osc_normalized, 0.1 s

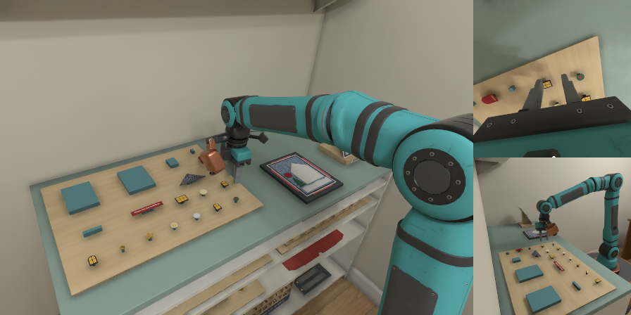R 617 -305 844, -1 0 -100, -86 51 0, 36. Camera 247 365 1417, 40 -73 -55, -85 -52 8

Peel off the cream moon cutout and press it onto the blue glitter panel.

[0.068, 0.102, -0.010, -0.009, -0.002, 0.040, 0.35]
